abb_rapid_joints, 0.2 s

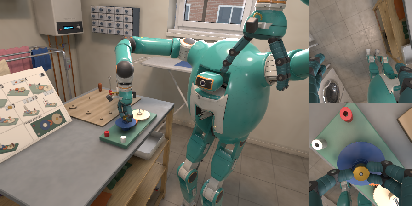R joints 87 62 -79 103 91 -79 163, 459 -196 77, 0 1 -100, -23 -97 -1, 21, tips 0 -20 129, 12 18 131, -12 18 131. L joints 116 79 -66 96 118 -115 141, 395 279 405, 0 0 -100, 0 -100 0, 126, tips 0 75 145, 12 -74 147, -12 -74 147. Torso joints 480. Base. Camera 899 482 540, -61 -67 -42, -76 65 5
T_ROB_R: MoveAbsJ [86.5,61.8,-78.8,103.2,91.4,-79.2,163.0], vmax, fine, tool0;
T_ROB_R: g_MoveTo 21.0;
T_ROB_R: Set_thumb [0.0,-20.0,129.0];
T_ROB_R: Set_index [11.5,18.1,130.6];
T_ROB_R: Set_middle [-11.5,18.2,130.9];
T_ROB_L: MoveAbsJ [115.9,78.8,-65.9,95.6,118.5,-115.1,140.7], vmax, fine, tool0;
T_ROB_L: g_MoveTo 126.1;
T_ROB_L: Set_thumb [0.0,75.1,145.4];
T_ROB_L: Set_index [11.5,-74.1,146.5];
T_ROB_L: Set_middle [-11.5,-74.1,146.5];
Set_torso [480.0];
Set_base [0.0,0.0,0.0];

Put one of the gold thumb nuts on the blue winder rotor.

T_ROB_R: MoveAbsJ [86.5,61.5,-78.8,103.2,91.7,-79.2,164.5], vmax, fine, tool0;
T_ROB_R: g_MoveTo 25.3;
T_ROB_R: Set_thumb [0.0,-23.0,129.0];
T_ROB_R: Set_index [11.5,20.7,130.7];
T_ROB_R: Set_middle [-11.5,20.7,130.9];
T_ROB_L: MoveAbsJ [115.9,78.9,-65.9,95.7,118.5,-115.1,140.7], vmax, fine, tool0;
Set_base [0.2,0.1,0.0];
